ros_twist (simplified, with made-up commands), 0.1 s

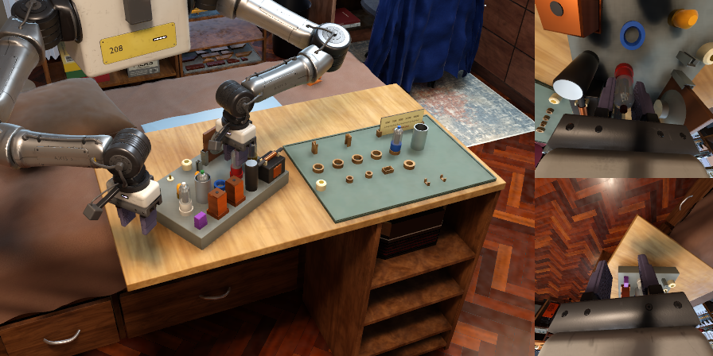R 579 -235 979, 0 0 -100, -87 -49 0, 42. L 391 109 891, 0 -1 -100, -95 -30 0, 27. Base. Camera 1488 -525 1829, -65 43 -62, 55 84 1

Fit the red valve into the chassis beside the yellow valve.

right_twist: {linear: {x: 0.000, y: 0.000, z: 0.000}, angular: {x: 0.00, y: 0.00, z: 0.00}}
right_gripper: {position: 0.042}
left_twist: {linear: {x: -0.004, y: 0.000, z: -0.019}, angular: {x: 0.03, y: -0.01, z: -0.01}}
left_gripper: {position: 0.001}
cmd_vel: {linear: {x: 0.000, y: 0.000}, angular: {z: 0.00}}
